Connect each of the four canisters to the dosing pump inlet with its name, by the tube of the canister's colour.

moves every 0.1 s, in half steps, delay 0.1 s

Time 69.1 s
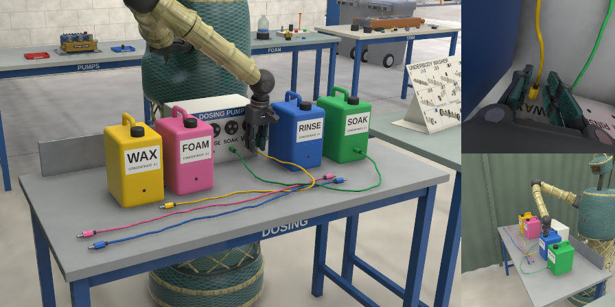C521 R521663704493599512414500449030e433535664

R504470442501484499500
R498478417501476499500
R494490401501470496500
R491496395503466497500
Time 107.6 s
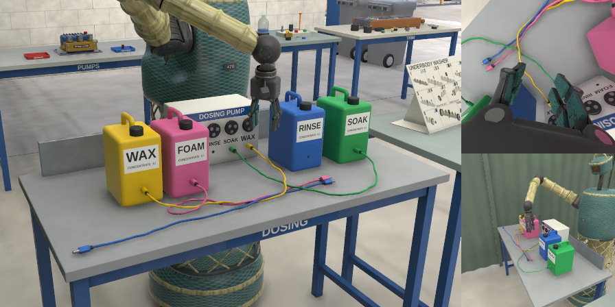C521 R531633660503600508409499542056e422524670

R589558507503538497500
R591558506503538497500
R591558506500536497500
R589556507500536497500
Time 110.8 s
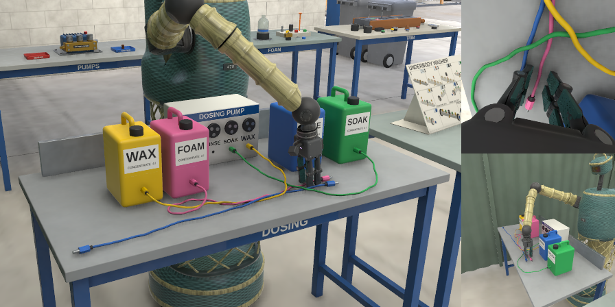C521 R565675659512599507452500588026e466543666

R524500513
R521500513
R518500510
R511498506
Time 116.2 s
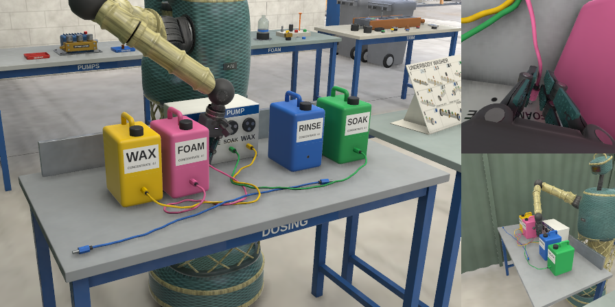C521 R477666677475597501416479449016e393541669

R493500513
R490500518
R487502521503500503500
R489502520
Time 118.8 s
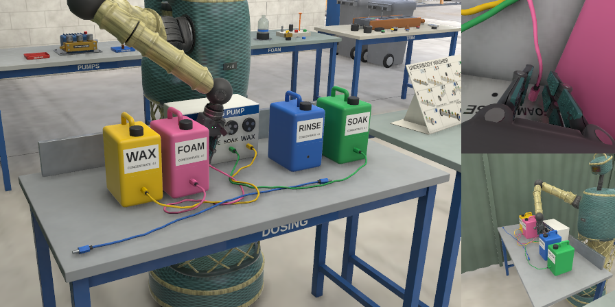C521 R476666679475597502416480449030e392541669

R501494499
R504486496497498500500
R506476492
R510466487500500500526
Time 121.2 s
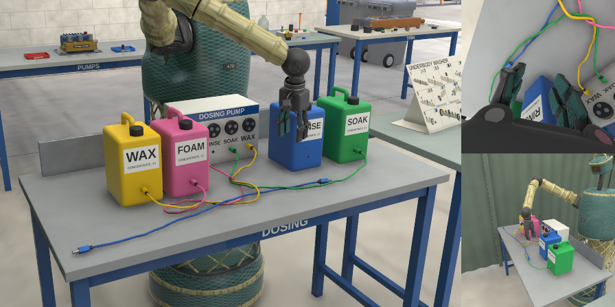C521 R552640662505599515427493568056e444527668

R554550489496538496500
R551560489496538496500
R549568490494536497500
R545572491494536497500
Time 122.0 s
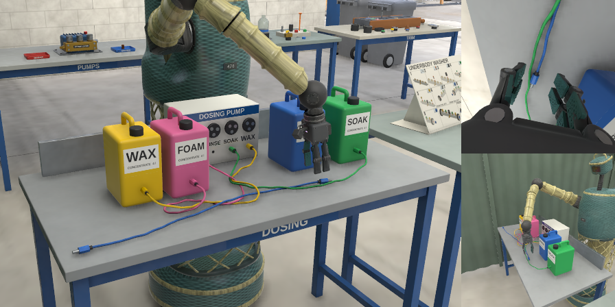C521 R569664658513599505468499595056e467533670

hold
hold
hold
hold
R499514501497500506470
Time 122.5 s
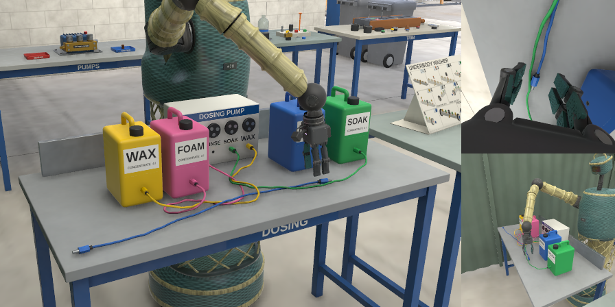C521 R569665658513599504470500595056e468533670

R499530499496502510500
R499534499497502511500
R499528499497502508500
R499522499
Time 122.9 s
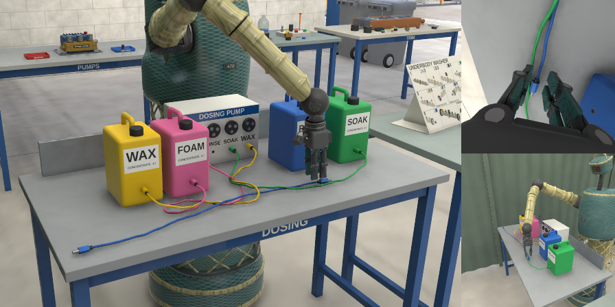C521 R569671658507600502471500596026e475535672

R499520501499500501500
R501516501
R501510501500500500496
R500504500
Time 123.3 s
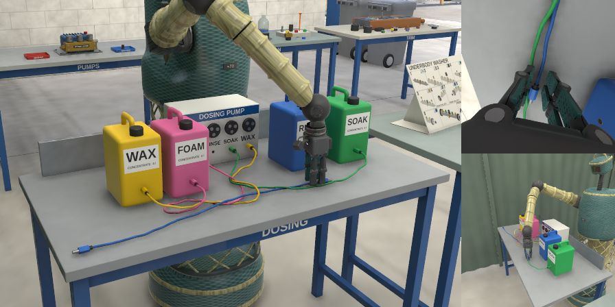C521 R568675658506600502471500596026e477537671

R499502501
R499502501500500500479
hold
hold
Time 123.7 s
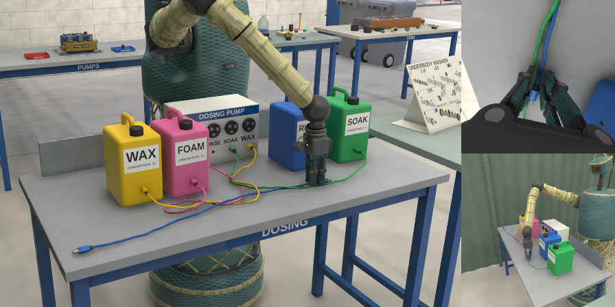C521 R568675658506600501471500596017e477537671

hold
hold
hold
R500486500500484500500
R500472500500470500500
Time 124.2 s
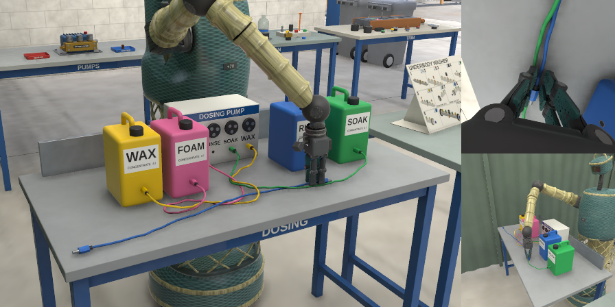C521 R568675658506600501469500595016e476537671

R500462500500464500500
R500462500500464500500
R500462500501464501500
R501464501501464501500
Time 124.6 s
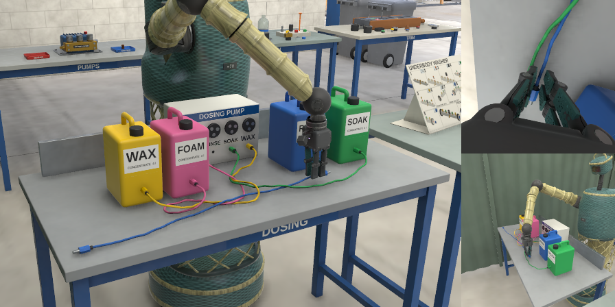C521 R568668658505600503448501585016e471536670

R503466500500464500500
R506468503500464500500
R508470503500464500500
R511476503500464500500
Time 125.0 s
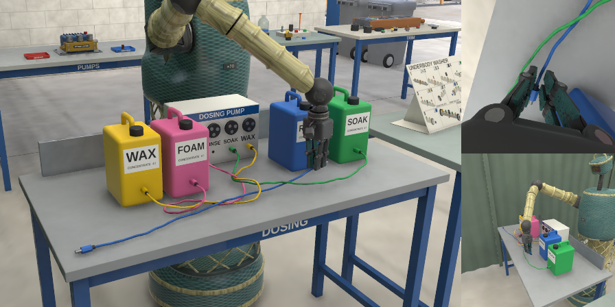C521 R569659658504600504424500565016e467536669

R514482503500464500500
R516486504500464500500
R520490506500464500500
R524494507500464500500
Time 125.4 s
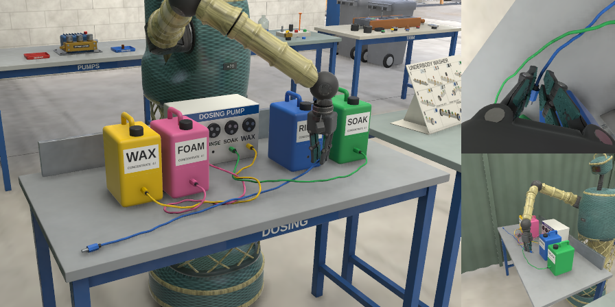C521 R572656659503600505411500545016e467538668

R525500508500464500500
R525504508500464500500
R524508510500466500500
R523508514499464499500
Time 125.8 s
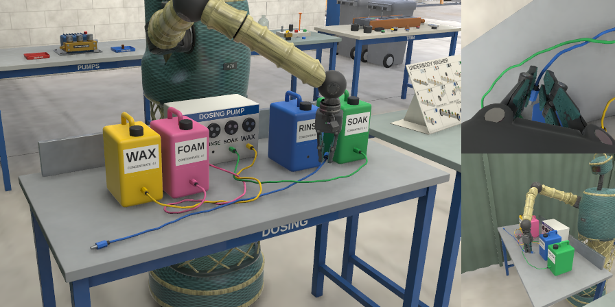C521 R577656661501600506401500516016e472543667

R517512517499464499500
R511512517500464500500
R507514518500464500500
R501516521500464500500
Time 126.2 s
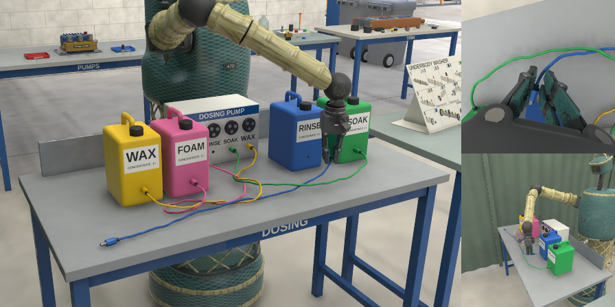C521 R581658664499600506401500489016e474546667

R494518525500464500500
R492518525500464500500
R489518525500464500500
R487516524501468499500
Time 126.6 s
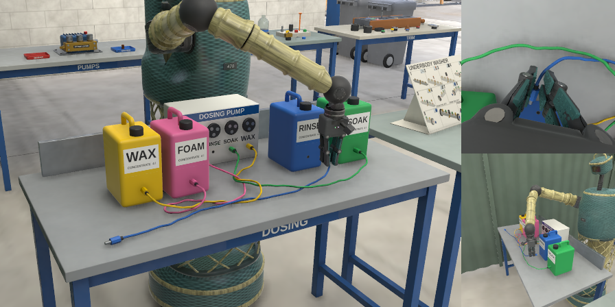C521 R579663670498600505408500462016e474549666

R490510516501480499500
R496504507
hold
hold
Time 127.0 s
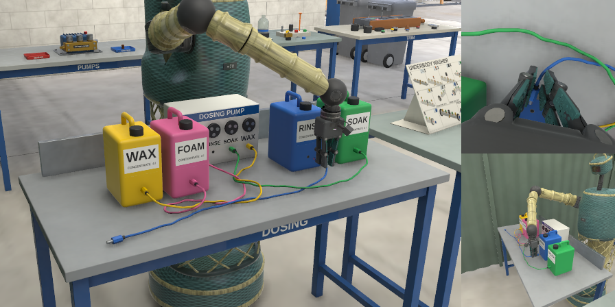C521 R578665672498600505413501451016e473550666

R489500506500498503500
R477500511
R480498514500498500500
R487498513
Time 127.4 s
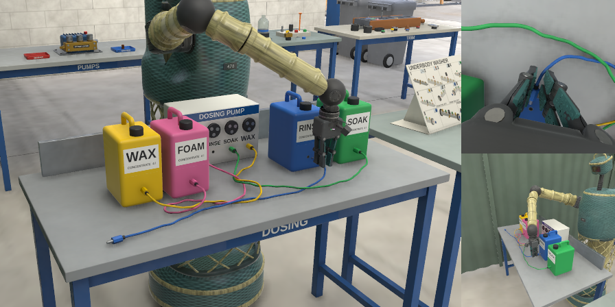C521 R576665673496600505413500450016e472549666

R493498513
R494500511
R496498510
R496498507
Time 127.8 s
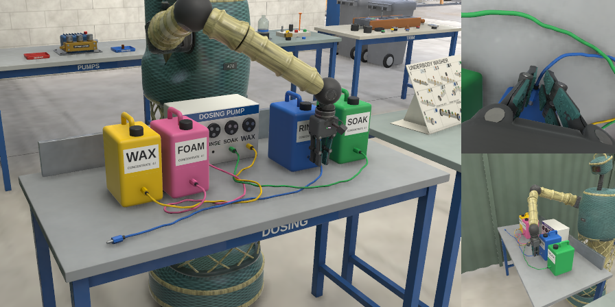C521 R573665676497600505414500450016e470548665

R496498510
R494500511
R493500513
R493500513503500503500
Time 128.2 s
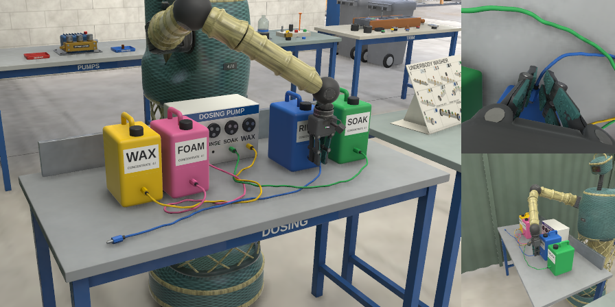C521 R572665677497600505414500450016e470547666

R497500511497500511500
R499500513493500521500
R501500513489500525500
R500500511489500523500
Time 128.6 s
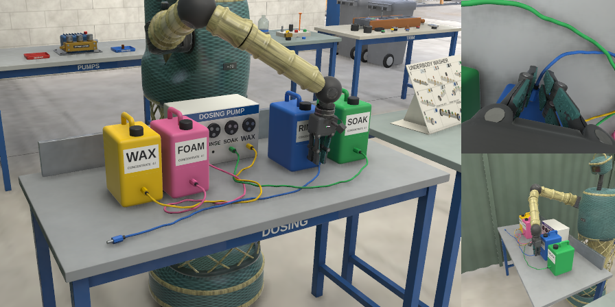C521 R572665678488599500414489450016e479544669

R496500510500500503500
R493502507514500480500
R497514497499500499500
hold
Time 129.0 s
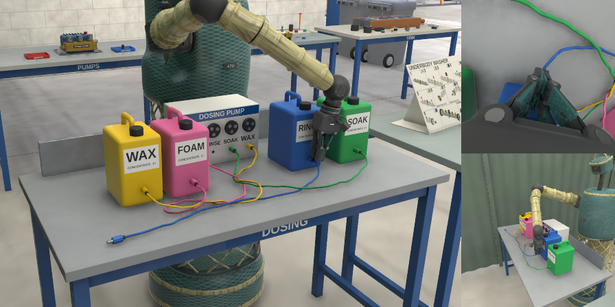C521 R572663680481598497415482450000e482543671

hold
hold
hold
R500500500499500499514
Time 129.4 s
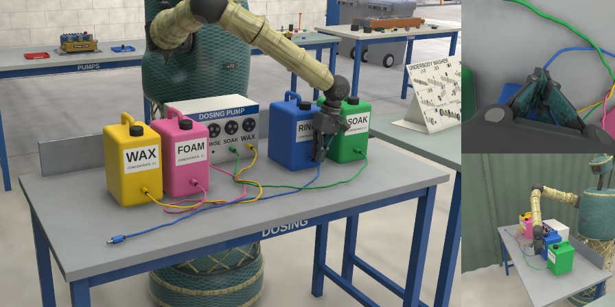C521 R572663679480598497415481450000e482543671

R499496499500500497528
R499494496507500493500
R499492496514500486500
R499494496520500483500
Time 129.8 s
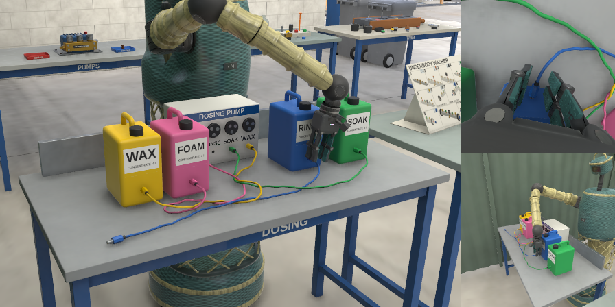C521 R572662679484599500415486450034e477544669

R499496496520500483500
R500498497511502489500
hold
hold
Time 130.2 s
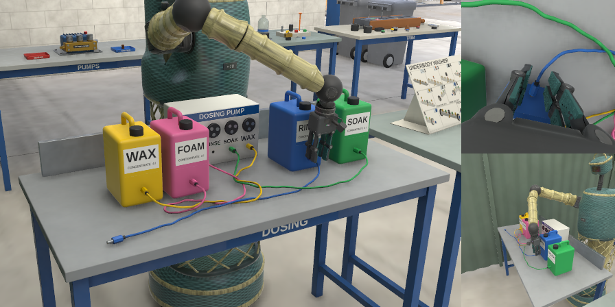C521 R572662678494599511414500449034e470548665

hold
R500508500501500501494
R499516501503500503500
R497520503
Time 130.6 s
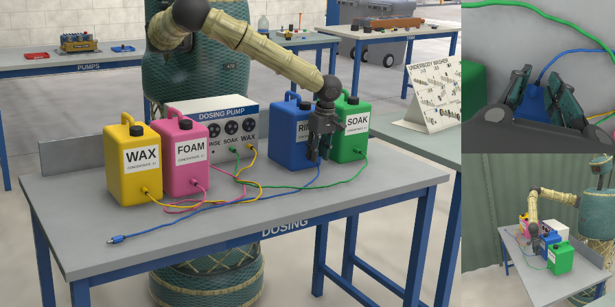C521 R572662678494599511414500450032e470549665

R500518503
R500510503
hold
hold
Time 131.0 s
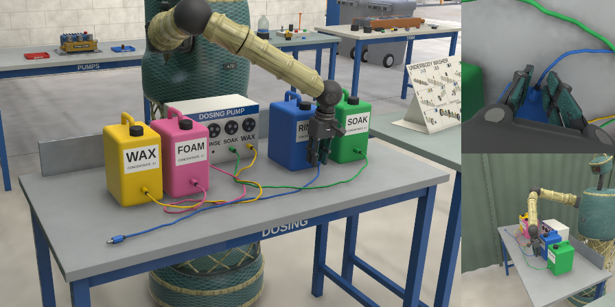C521 R572666679493599512414500450028e471551665

R500500500500502500495
hold
hold
R500498500500500500477
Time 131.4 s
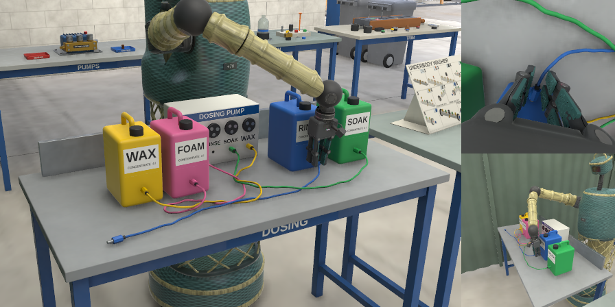C521 R572666679493599512413500450023e471551665

hold
hold
hold
hold
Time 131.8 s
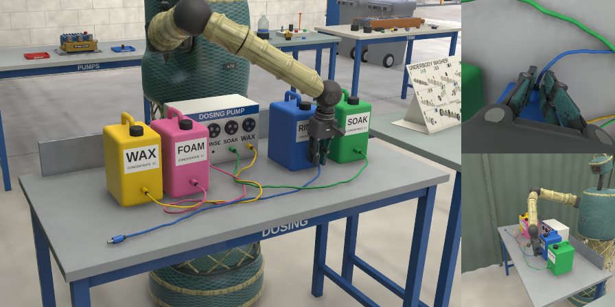C521 R572666679493599512413500451017e470551665

hold
R497500506
R496500507500500503500
R496500510497498511500
R497500511492498520500
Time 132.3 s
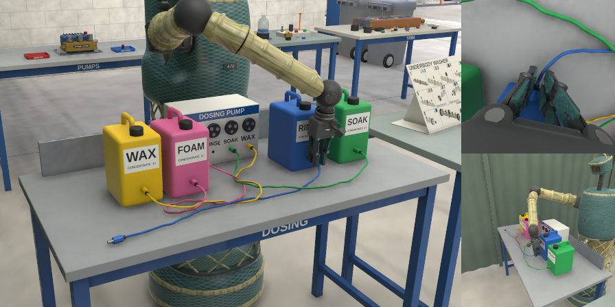C521 R572666679490599511413497450017e472550665

R500498511489500525500
R500498511489500523500
R499500510500500503500
R494500508514502480500
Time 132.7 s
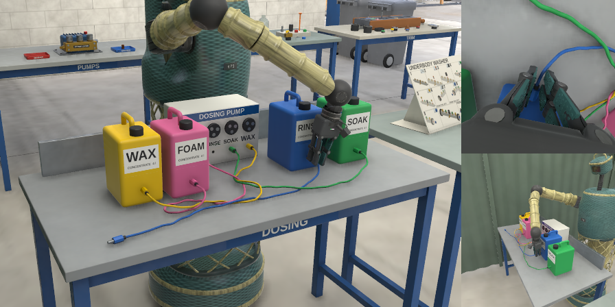C521 R572666679477597503415482450017e482547670

R492500506521502470500
R492502506523500469500
R493502507521498470500
R493502507518498473500
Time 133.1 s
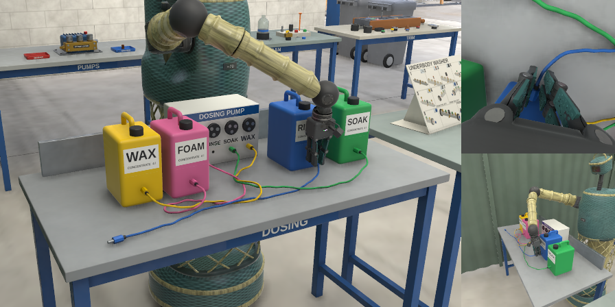C521 R571666680499598517413507451017e468552663

R496500510506498494500
R497500511492498520500
R501500513484498533500
R501500513483500534500
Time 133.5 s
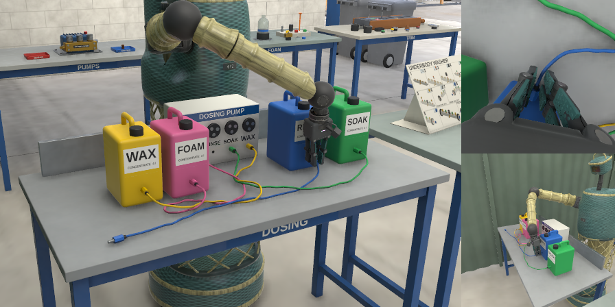C521 R570666680494599515414503450017e468552664

R500498511482500533500
R500500511484500530500
R499500510497500511500
R497498508508502489500
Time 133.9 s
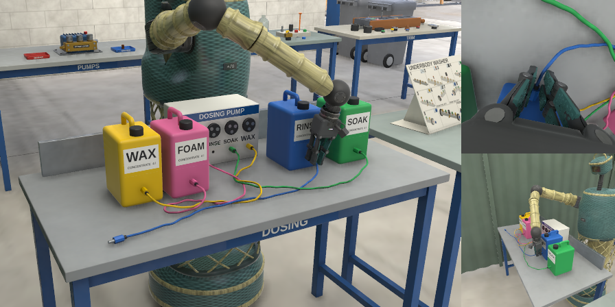C521 R571666681477597505415482450017e481547669

R493498504514502477500
R493500504516500479500
R496500507510498487500
R499500507504498496500
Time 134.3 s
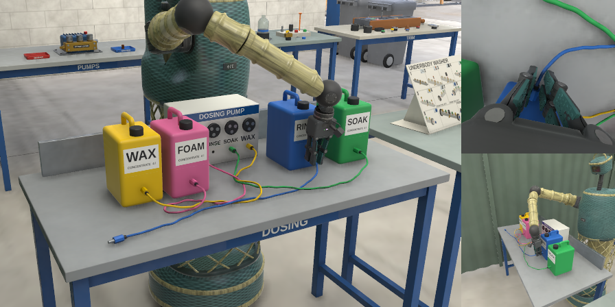C521 R570666681491599514413499450016e470550665

hold
hold
R497500508507500490500
R493500510510500479500
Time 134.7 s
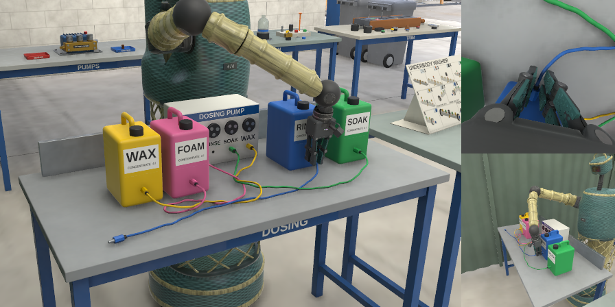C521 R570666681492599514414500450016e470550665

R492500508513502473500
R493500507513500479500
R497502508503498500500
R500500511492498523500
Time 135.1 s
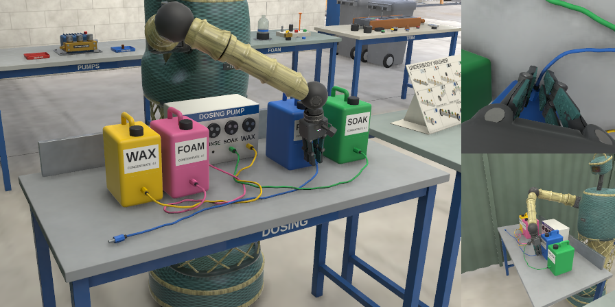C521 R569666682507598521414517452016e459554661

R501500513483498534500
R501500513483500534500
R500500511483500534500
R500500511486500528500
